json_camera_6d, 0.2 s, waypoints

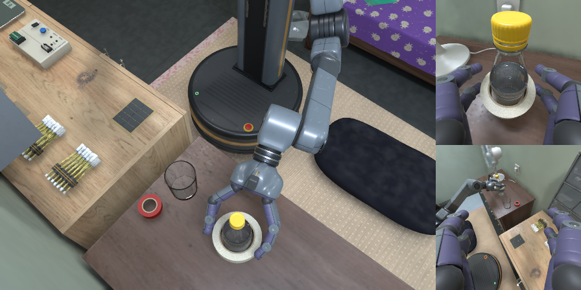R -308 -420 775, 36 92 14, -92 38 -6, 151, tips 22 -87 176, 22 87 176, -22 87 176, -22 -87 176. L 39 204 805, -35 93 8, -90 -36 24, 102, tips 22 61 176, 22 -60 176, -22 -62 176, -22 62 176. Camera 916, -4 -48 -88
{"right": {"position": [-0.308, -0.420, 0.775], "rotation": [0.108, 0.110, -0.988, -0.925, 0.376, -0.059], "gripper": 0.151, "thumb": [0.022, -0.087, 0.176], "index": [0.022, 0.087, 0.176], "middle": [-0.022, 0.087, 0.176], "ring": [-0.022, -0.087, 0.176]}, "left": {"position": [0.039, 0.204, 0.805], "rotation": [-0.254, -0.011, -0.967, -0.902, -0.358, 0.241], "gripper": 0.102, "thumb": [0.022, 0.061, 0.176], "index": [0.022, -0.060, 0.176], "middle": [-0.022, -0.062, 0.176], "ring": [-0.022, 0.062, 0.176]}}

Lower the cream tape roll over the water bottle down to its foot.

{"right": {"position": [-0.308, -0.420, 0.775], "rotation": [0.108, 0.110, -0.988, -0.925, 0.376, -0.060], "gripper": 0.151, "thumb": [0.022, -0.087, 0.176], "index": [0.022, 0.087, 0.176], "middle": [-0.022, 0.087, 0.176], "ring": [-0.022, -0.087, 0.176]}, "left": {"position": [0.041, 0.222, 0.841], "rotation": [-0.254, -0.011, -0.967, -0.902, -0.357, 0.241], "gripper": 0.102, "thumb": [0.022, 0.061, 0.176], "index": [0.022, -0.061, 0.176], "middle": [-0.022, -0.051, 0.176], "ring": [-0.022, 0.051, 0.176]}}
